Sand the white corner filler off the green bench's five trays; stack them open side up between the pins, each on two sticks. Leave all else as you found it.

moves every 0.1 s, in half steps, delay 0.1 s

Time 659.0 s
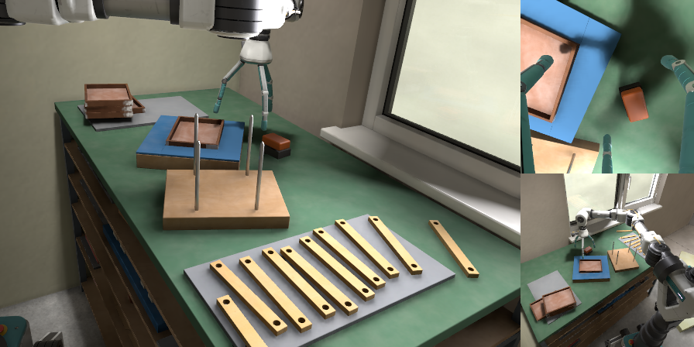C525 R500593543497600499599503486175t500406700i581547700m419547700e489514454

R443496509500548500500
R443496509500548500500
R443496509500548500500
R445496509500550498500
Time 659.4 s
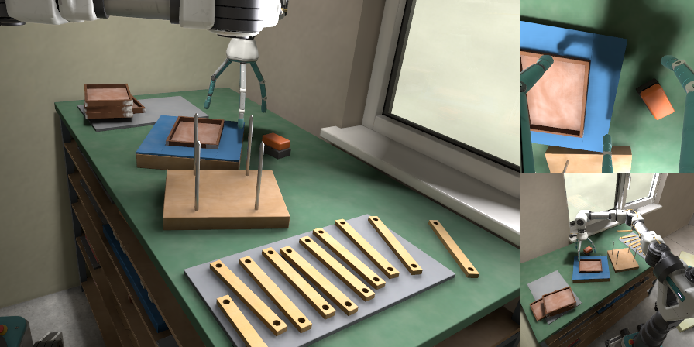C525 R491593544498600499591502460175t500406700i581547700m419547700e488514455

R445496509500550498500
R445496509500548498500
R445496509500548498500
R445496509502548498500
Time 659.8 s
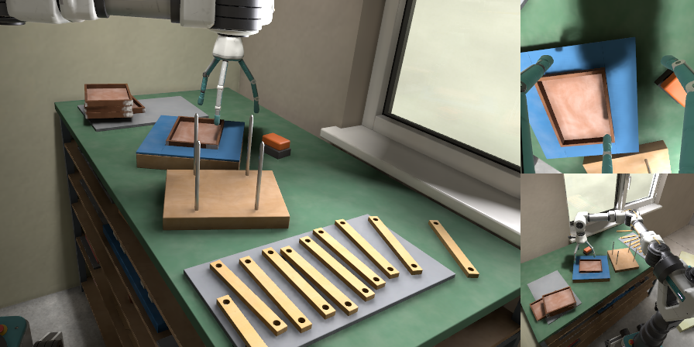C525 R482592546499600499577501436175t500406700i581547700m419547700e488513457

R445496509502548498500
R447494509500546500500
R451496508500544500500
R458496506500536500500
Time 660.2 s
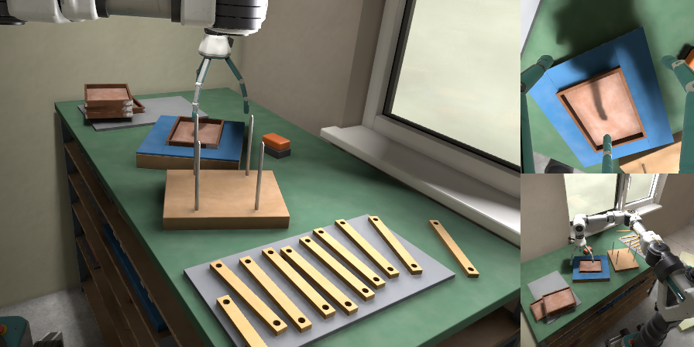C525 R473592548500600500557500418175t500406700i581547700m419547700e488513459

R470498503500526498500
R482496500
R490496499500506500500
hold
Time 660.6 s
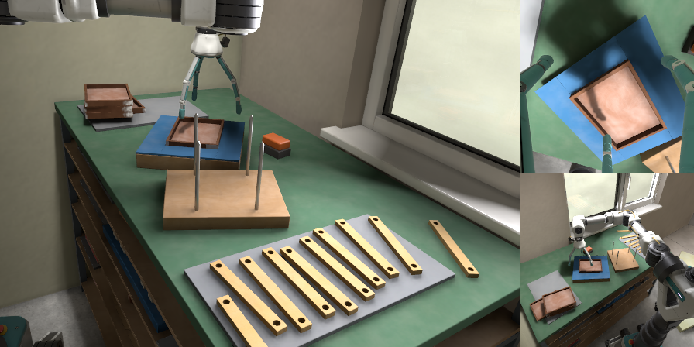C525 R469592549500600500544500410175t500406700i581547700m419547700e488514462

hold
hold
B499500500
B491496499
B477491497
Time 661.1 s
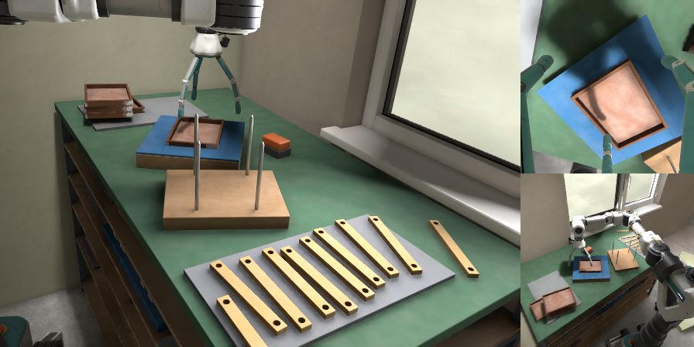C525 R469592549500600500544500410175t500406700i581547700m419547700e488514462

B465486496
B461485495
B467487496
B480493497
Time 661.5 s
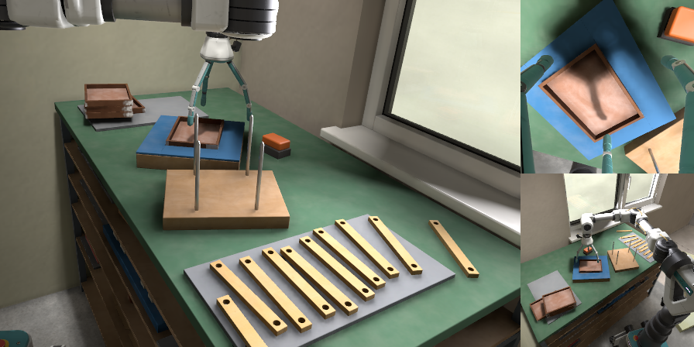C525 R479592534500600500543500410175t500406700i581547700m419547700e495513448

hold
hold
hold
hold
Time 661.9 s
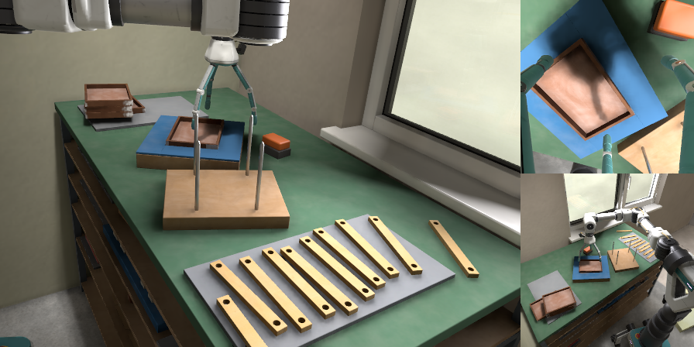C525 R480592531500600500543500410175t500406700i581547700m419547700e498514443

R502498496
hold
hold
hold
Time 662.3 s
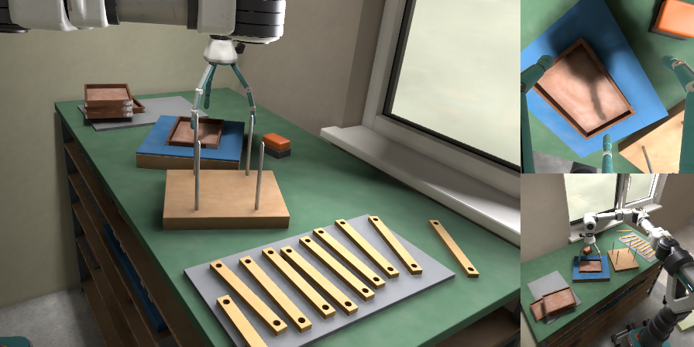C525 R480592531500600500543500410175t500406700i581547700m419547700e497514443

hold
hold
R492494499500506500500
R484492499500512500500
R474488502500524500500
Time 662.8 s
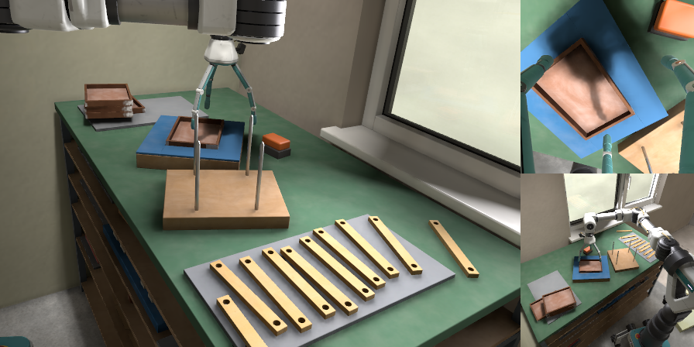C525 R480592531500600500542500409175t500406700i581547700m419547700e498514443

R464486505500532500500
R457482508500540500500
R454480506500542500500
R454480506500542500500
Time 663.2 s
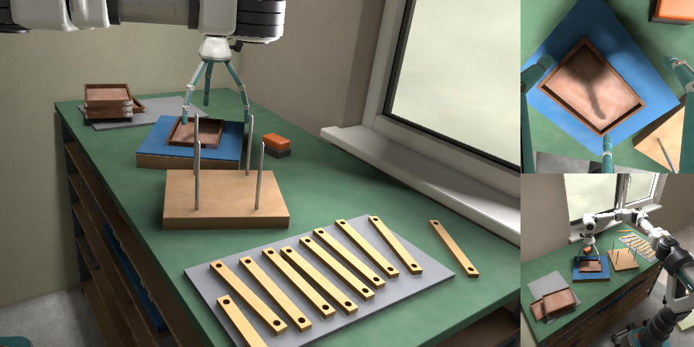C525 R475590532500600500527500404175t500406700i581547700m419547700e497514445

R456482506500538500500
R464486505500532500500
R474488502500524500500
R484492499
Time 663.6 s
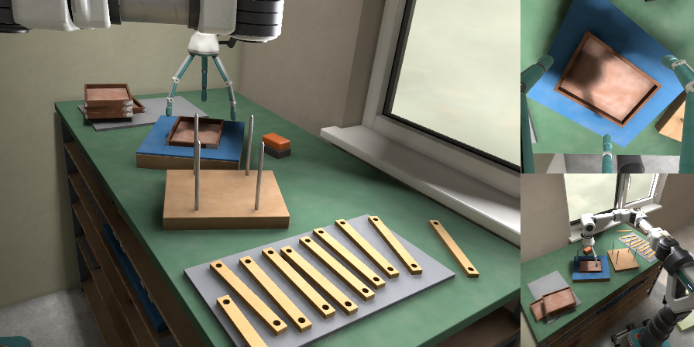C525 R468588533500600500505500400175t500406700i581547700m419547700e497514449

hold
R496496498500502500500
R498498498
hold
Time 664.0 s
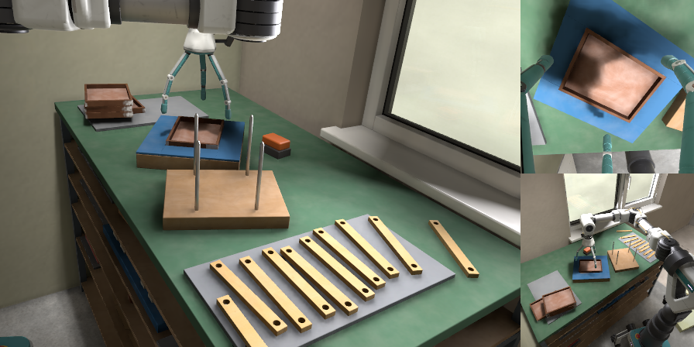C525 R466587534500600500499500400175t500406700i581547700m419547700e496514450

hold
hold
hold
R500498498
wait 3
R498516496502500500500
R496536496504500500500
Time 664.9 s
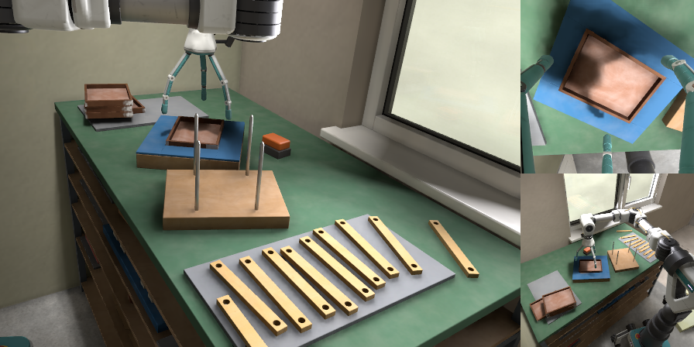C525 R467588534500600500499500400175t500406700i581547700m419547700e496514450

R496558498506500499500
R496568500506500499500
R498562500
R498550498
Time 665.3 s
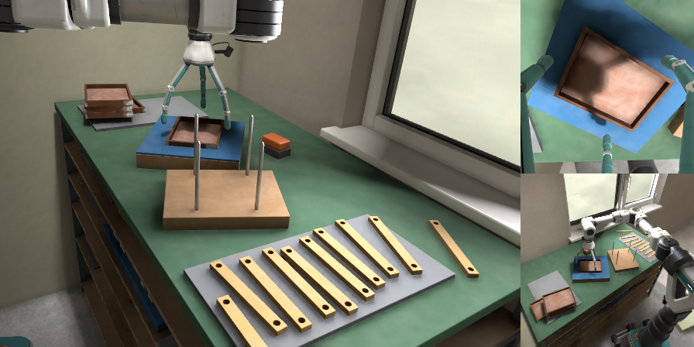C525 R466596534500600502499502400175t500406700i581547700m419547700e497514449

R498528498
hold
hold
hold
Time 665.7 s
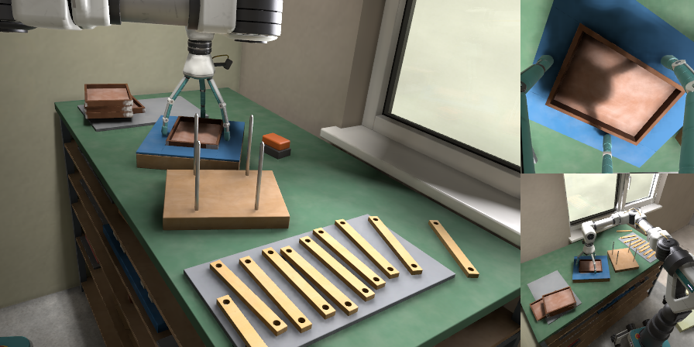C525 R466602534500600503499503400175t500406700i581547700m419547700e497515449

hold
Rt500505500i496497500m504498500
Rt500510500i492495500m509495500
Rt500511500i491495500m510494500
Rt500511499i492495499m509495499
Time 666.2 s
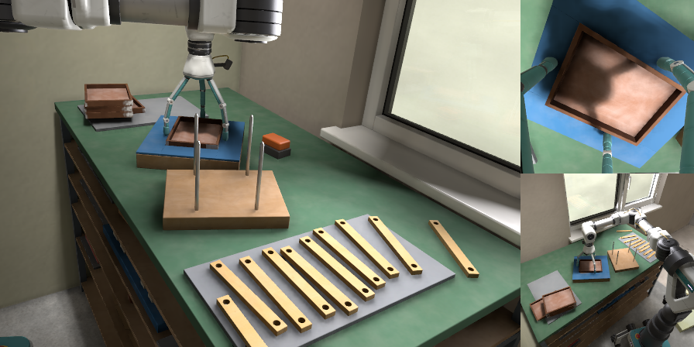C525 R466602534500600503499503400159t500414700i575543700m426543700e497515449

Rt500511499i492495499m499501499
Rt500502500i491495499m498502500
Rt500504502i495498502m510495503
Rt500510502i489495503m518490503
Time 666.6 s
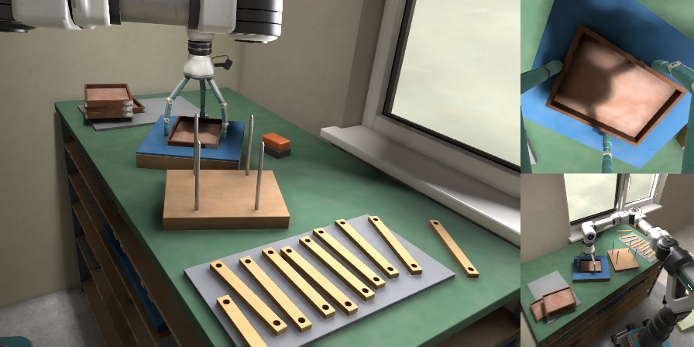C525 R466603534500600503499503400150t500420699i568538699m425543699e497515449

Rt500516502i484492503m524487503
Ri482492503m521489503
Ri481491503m521491503
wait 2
R498478496
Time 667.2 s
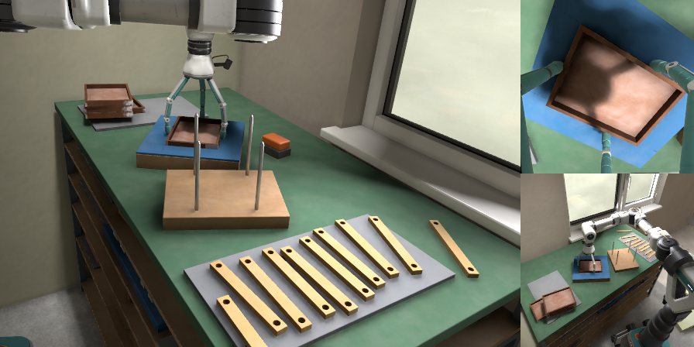C525 R466602535500600503498503400145t500422700i568537700m428539700e496515449

R498462496500496500500
R497456494500486500500
R497464492500472500500i481495502m522494503
R497478492500460500500t500508501i479494502m523493503
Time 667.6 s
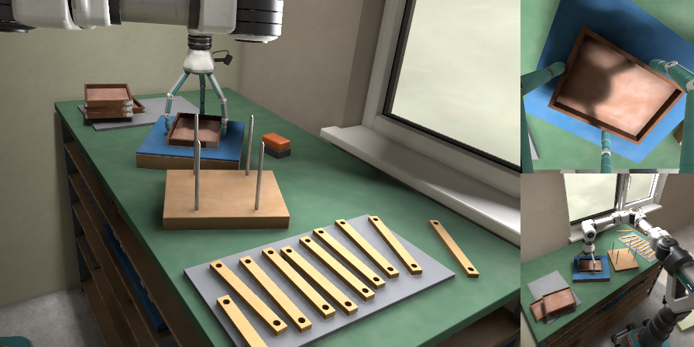C525 R466599534500600503501503400142t500427700i568536701m428539700e497514449

R499488494500454500500
R499494494500450500500
R499494492500450500500i479495502m524492503
R497496492500450498500
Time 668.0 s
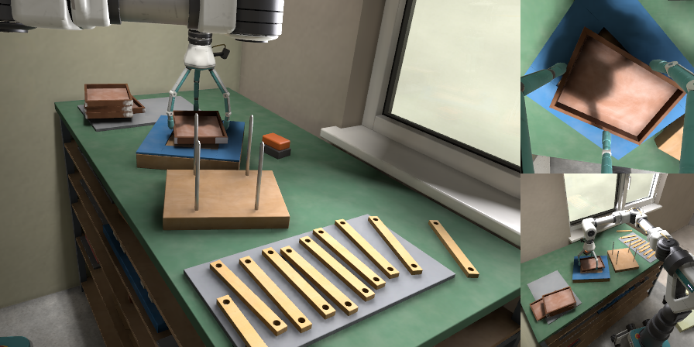C525 R466596534499600503525503403142t500427700i568537701m429540700e497514448

R497496492500452498500
R497496492500452498500i479495502m524493503
R499496494500452500500i479496502
R499496494498450500500m524493503
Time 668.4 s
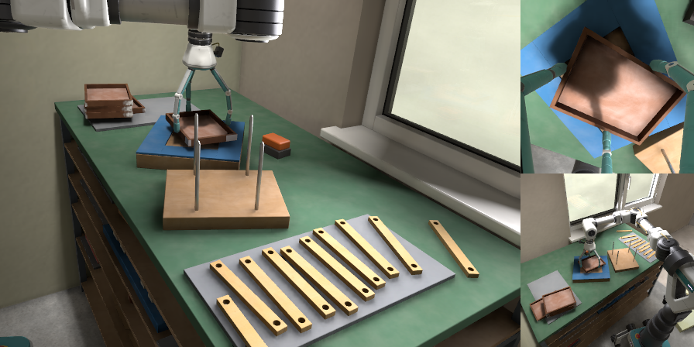C525 R466596533499600503551503414142t500428701i568538701m429540700e497514447

R497496494500450500500t501506501
R497496492500450500500t501506501m524493503
R497496492500450500500t501505501i478496502
R497496492500452500500t501505501
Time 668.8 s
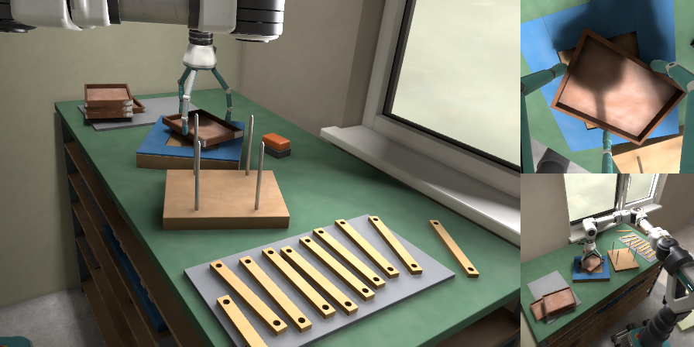C525 R466596532498600502573503432142t500428701i568538700m429541700e497513447

R497496492500452498500t501505501
R497496492500452498500t501505500i478496502m524494502
R497496492500450498500t501504500
R497496494500450500500t501504500i478497502
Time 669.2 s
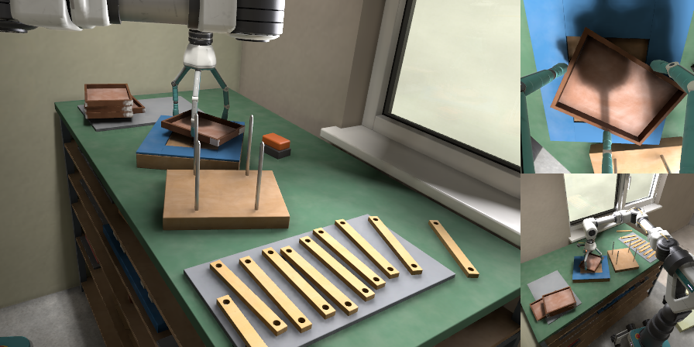C525 R466596531498600502589502455142t500428701i568539700m429541700e497513446

R497496494500450500500t501504501
R497496494500452500500t501503501
R497496492500452498500t501503501m525494503
R497496492500452498500t501503500
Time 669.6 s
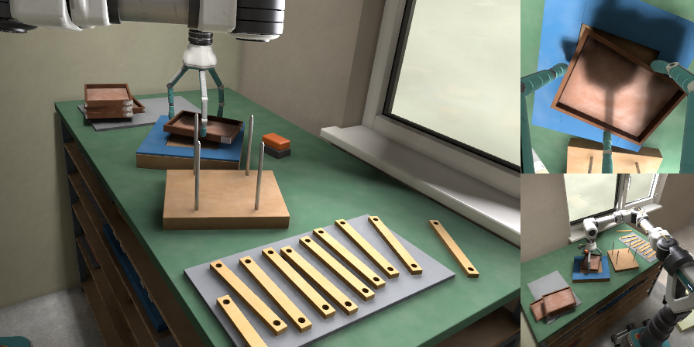C525 R466596530498600501598502482142t500428701i568539700m429541699e497513446

R497496492500450498500t501503500i477497502
R497496492500450500500t501502500
R497496492500450500500t501502500
R497496492500450500500t501502500
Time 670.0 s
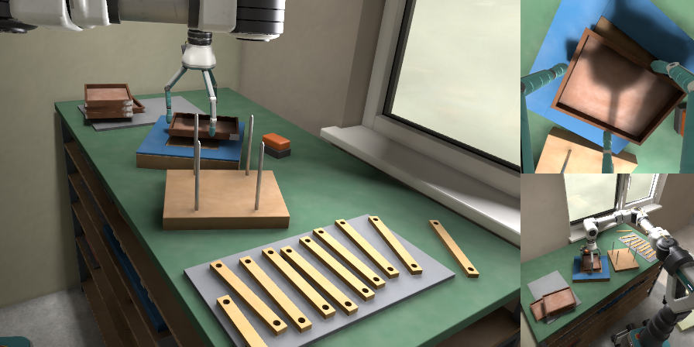C525 R466596529499600500599501510142t500428701i568539700m429541699e497513446

R497496494500452500500t501503500
R499496494500452498500t501503500
R499496492500452498500t501502501
R499496492500450498500t501502501
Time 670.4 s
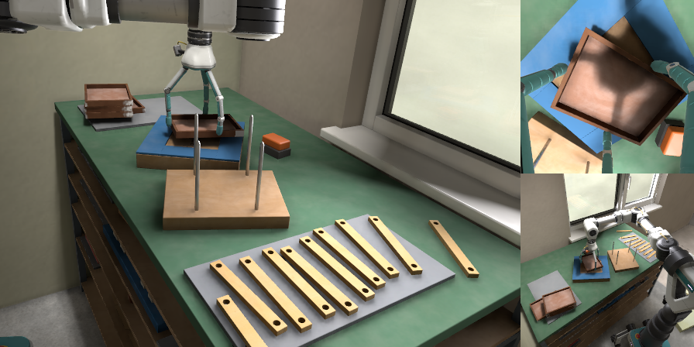C525 R466596529499600500593501537142t500428700i568539700m429541699e497513445

R497496492500450500500t501503501
R497496492500450500500t501503500
R497496492500452500500t501502500
R497496492502452500500t501502500
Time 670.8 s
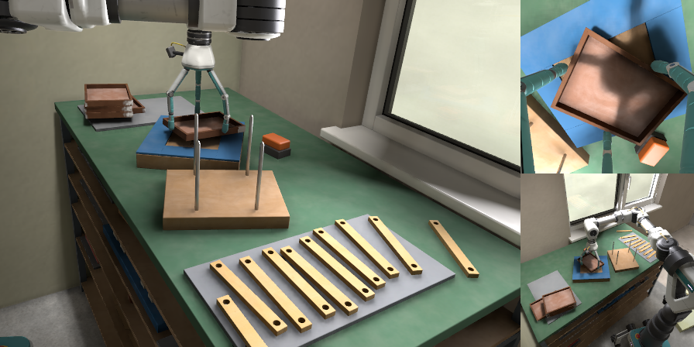C525 R466596528499600500578501562142t500428701i568539700m429541699e497512445

R497496494502452500500t501502500
R497496494502450500500t502502500
R497496492500450500500t502502500
R497496492500450498500t502502500
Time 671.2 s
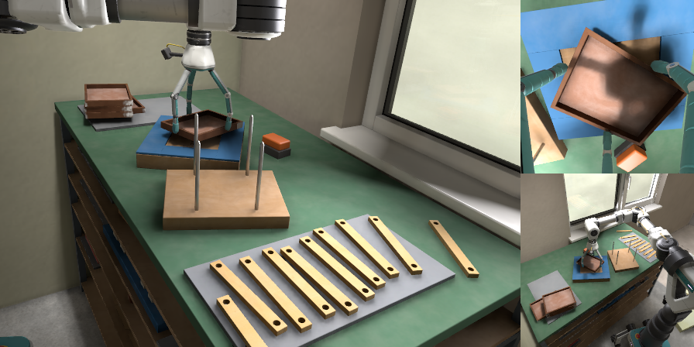C525 R466596527499600500558500581142t500428701i568539700m429541699e498512444

R497496492500450498500t502502500
R497496492500450498500t502502500
R497496492500452500500t502502501m525493503
R497496492500454500500t502502501
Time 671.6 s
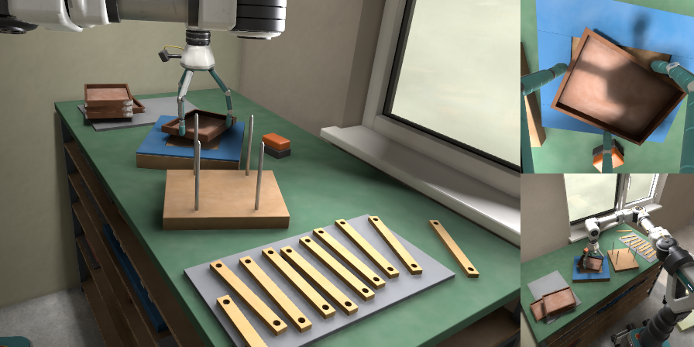C525 R466596526500600500532500595142t500428700i568539700m429541699e498512443

R497496494502458500500t502503500
R497496494502464500500t502502500
R498496496500474500500t502502500
R498496496500484500500t502502500
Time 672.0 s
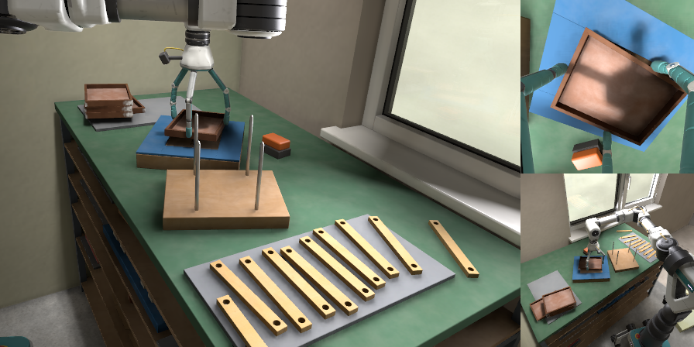C525 R466596525500600500508500600142t500428701i568539700m429541699e498511442

Rt502502500
Rt502502500
Rt502502501
Rt502502501
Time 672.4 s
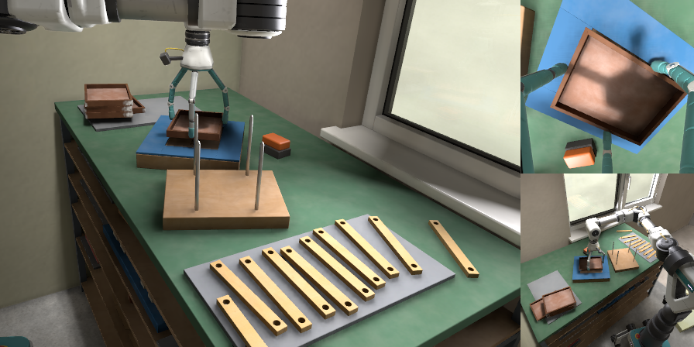C525 R466596525500600500501500600142t500428700i568539700m429541699e498511442

Rt502502500
R498502498502502498500t502502500
R496510500507502493500t502502500
R496518502509502493500t502502500
R496524500509500493500t502502500
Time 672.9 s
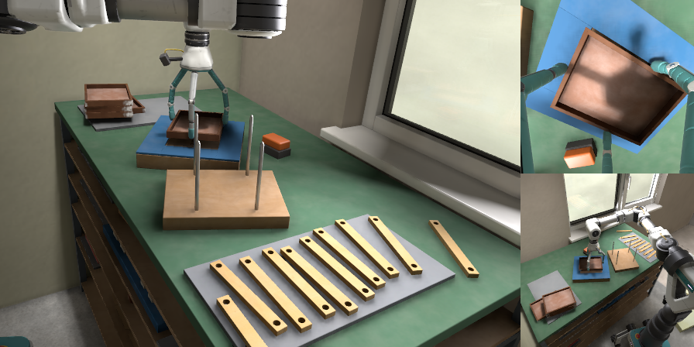C525 R466596525501600501502499600142t500428701i568539700m429541699e498511442

R496522500t502502500
R494516497504500498500t502502501
R491508495t502502501
R491504491t502503500
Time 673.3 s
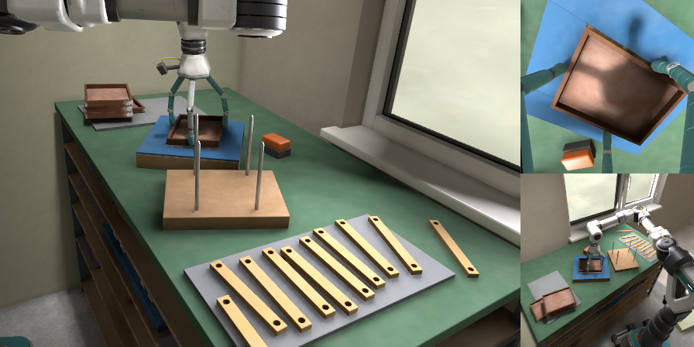C525 R466601526504600505502495600142t500428701i568539700m429541699e498511442

R493500491t502502500
R493498491t502502500
Rt502502500
R495500494500500502500t502502500
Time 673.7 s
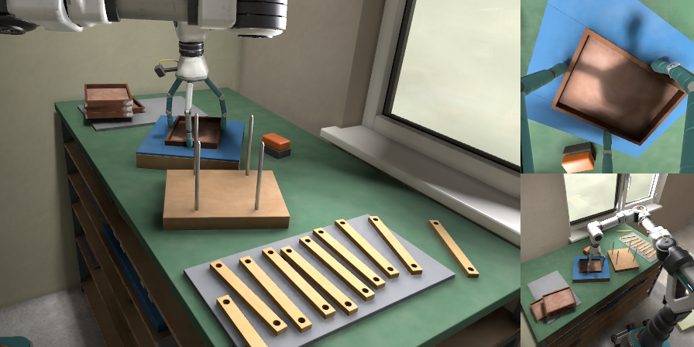C525 R465601525504600506502494600142t500428701i568540700m429541699e498511441

R497500494t502502500
R500500496t502502500
R500500496500500502500t502501500
R502500496500500504500t502501500
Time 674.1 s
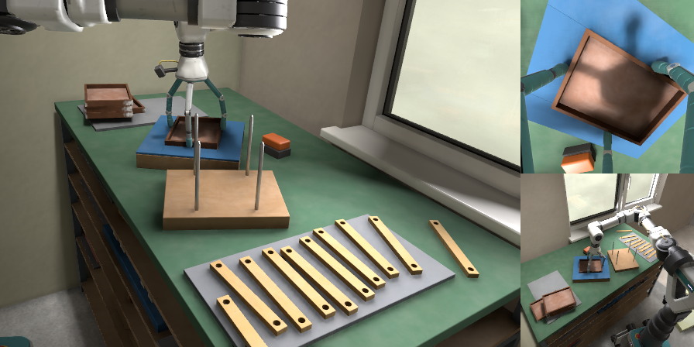C525 R465602525503600506502494600142t500429700i568540700m429542699e498511441

R502500496t502501501
R502502496t502502501
R502500496500500502500t502502500
Rt502502500
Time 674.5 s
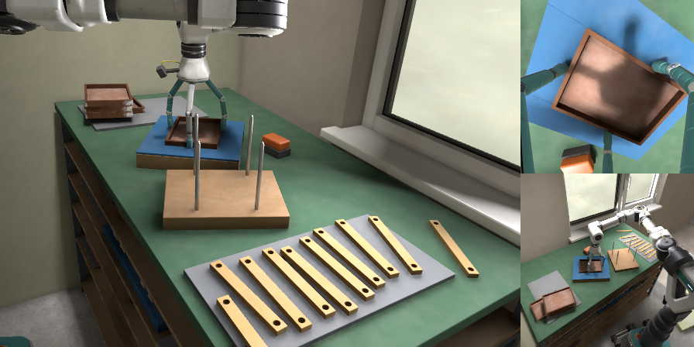C525 R465602525501600506502494600143t500429701i568541700m429542699e498511440

Rt502501500
Rt502501500
Rt502501500
Rt502501500
Rt501501500i483496502m519494502
Ri494499501m506498501
Rt500499500i501500500m499500500
Rt500498500i501501500m499501500
R498498498t500497500i501501500m498501500
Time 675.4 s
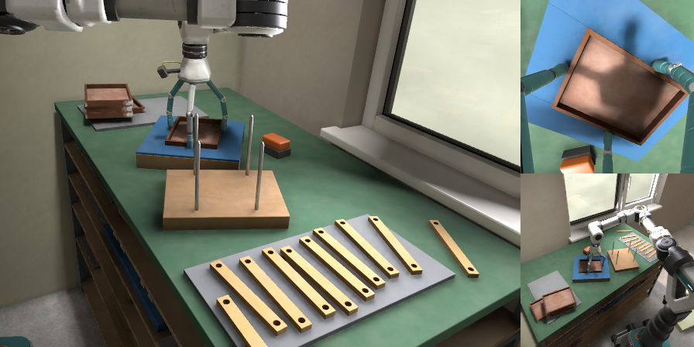C525 R465602525501600506502494600145t500429701i570542700m428543699e498511440

Rt500497500i501501500m498501500
Rt500491500i504503500m496502500
Rt500480499i509505500m492504500
Rt500479498i507503500m495503500
Rt500484498i503500500m499500501
